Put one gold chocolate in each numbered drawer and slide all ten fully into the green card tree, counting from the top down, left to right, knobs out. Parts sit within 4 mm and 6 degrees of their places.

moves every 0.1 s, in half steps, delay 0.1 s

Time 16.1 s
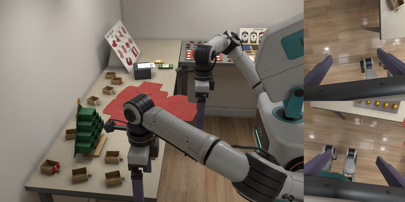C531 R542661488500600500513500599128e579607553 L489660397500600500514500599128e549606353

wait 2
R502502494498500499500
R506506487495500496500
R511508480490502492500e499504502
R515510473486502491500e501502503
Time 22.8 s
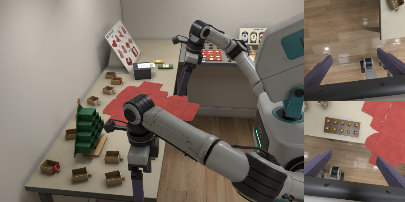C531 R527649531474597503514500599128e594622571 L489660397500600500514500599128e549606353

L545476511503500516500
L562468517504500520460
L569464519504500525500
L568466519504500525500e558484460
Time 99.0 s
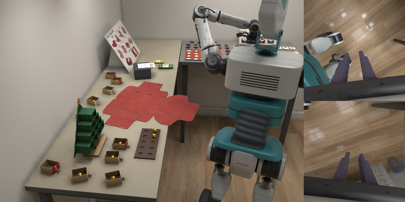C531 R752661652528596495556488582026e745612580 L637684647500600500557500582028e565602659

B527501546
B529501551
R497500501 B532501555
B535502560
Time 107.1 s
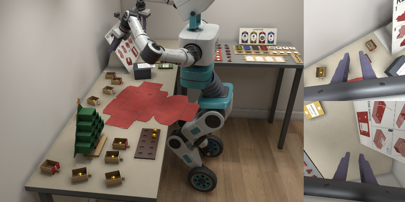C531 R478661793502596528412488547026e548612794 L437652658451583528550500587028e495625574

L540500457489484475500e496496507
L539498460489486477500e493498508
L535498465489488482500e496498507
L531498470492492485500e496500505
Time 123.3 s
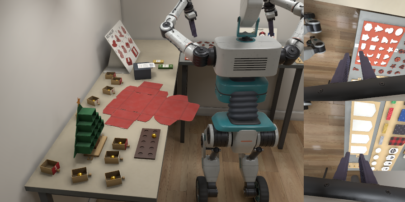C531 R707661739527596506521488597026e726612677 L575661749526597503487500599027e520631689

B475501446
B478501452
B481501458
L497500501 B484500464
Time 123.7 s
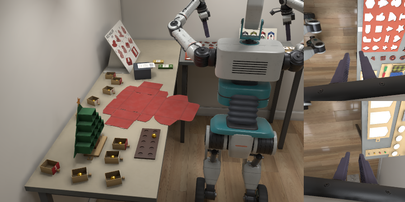C531 R725661714528596502536488592026e733612648 L595661744526597499503500600027e533631694

R497500501 B486500470
B489500477
L498500499 B492500484
R497500503 B496500490
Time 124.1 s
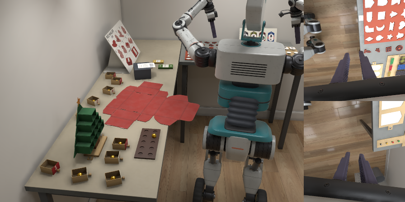C531 R732661700528596499544488589026e735612631 L606661740526597497511500599027e540631696

B498500497
L499502502 B493500504
R500500500 B484500512
B473500518
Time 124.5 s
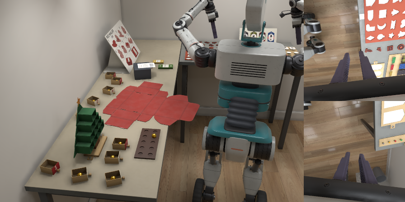C531 R732662698528596499544488589026e735612628 L605662738526597496512501599027e541631695

B464499524
L497498497 B455499530
B448498535
R498498499 B442498540
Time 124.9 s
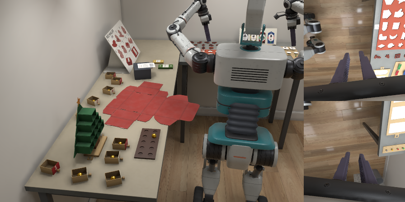C531 R719661690528596501537488592026e728612622 L589662720526597499504501600027e530631675

B438498543
B435497545
B433497546
R500500500 B433497546
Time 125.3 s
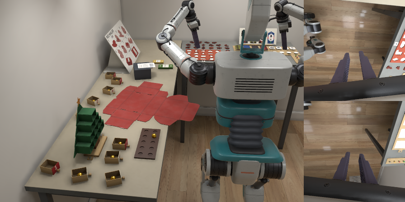C531 R698661675528596505524488596026e717612610 L566662688526596502490500600027e514631636

L500500500 B434497545
B437497543
B442498540
B448498536
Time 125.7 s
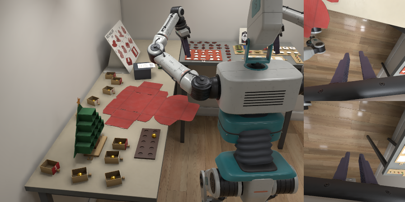C531 R680661657527596509511488599026e708612595 L548661652526596506477500597027e502632593

B455499531
R502502501 B463499525
B472500519
B482500513
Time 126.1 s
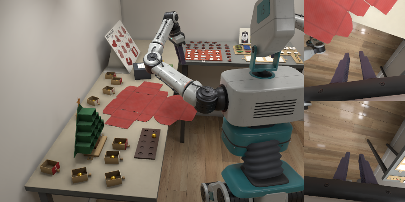C531 R670661644526596511502488599026e702612584 L538661627525596508468500595027e498632562

R502502501 L501502503 B492500506
B501500506
B509500516
R499500502 B516500531
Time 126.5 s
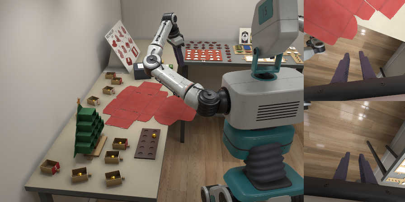C531 R667661643525596512500488599026e701612581 L536661623525597509466500594027e497632554

R495500503 B521501544
L497500501 B526502555
L496500499 B530502564
R497500501 B533502570
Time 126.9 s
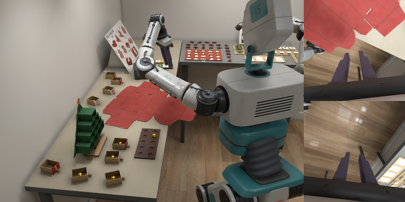C531 R643661659524596515485488598026e688612601 L516661620523597512453500588027e489631548

B534502573
B534502573
B533502570
B531502565
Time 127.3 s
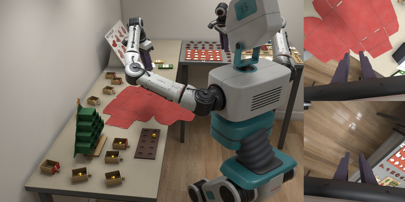C531 R603661677520596520464488593026e660612629 L488661610520596517435500576027e478632534

B527502557
B522501547
B517501535
R504500501 L504498501 B510500521
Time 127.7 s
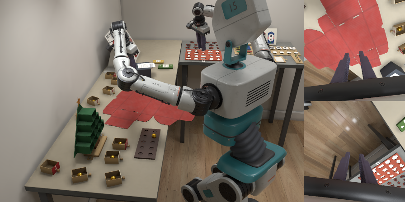C531 R572661683517596523450488586026e634612647 L469662599517596520423500564027e471632521

R504500501 B504500508
L504498501 B501500502
R503498499 B501500502
B502500504
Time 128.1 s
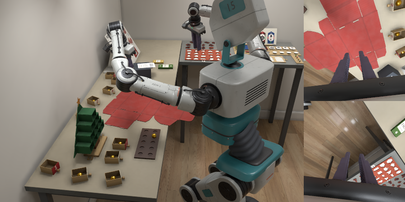C531 R567661684516596524447488584026e628612650 L466661597516597520421500562027e470631519

B503500506
B503500507
B504500509
B505500511
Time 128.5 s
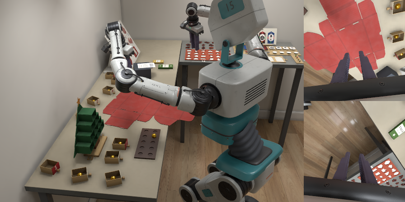C531 R563661684515596524446488583026e625612652 L464661596516597521420500560027e469631518

B506500512
B507500513
B507500514
B507500515
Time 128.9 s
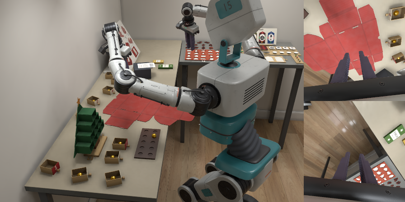C531 R556661685514596524443488581026e619612654 L460661593515597521418500557027e468631515

B507500516
B508500516
B508500517
B508500517
